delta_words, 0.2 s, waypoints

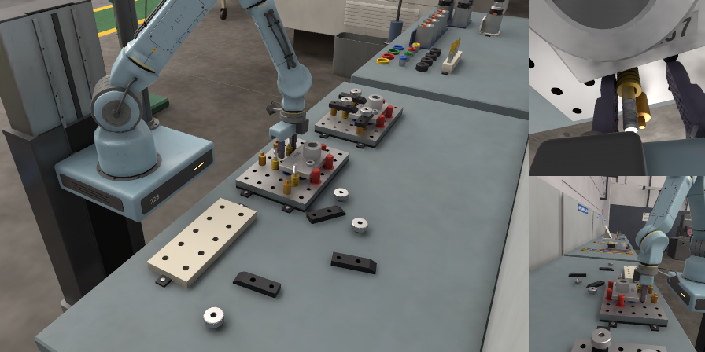R 78 619 1068, 1 100 -1, -64 0 -77, 42. Base. Camera 667, 0 56 83, 100 0 0

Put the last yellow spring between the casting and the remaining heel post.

R right 1 up 18 away 1
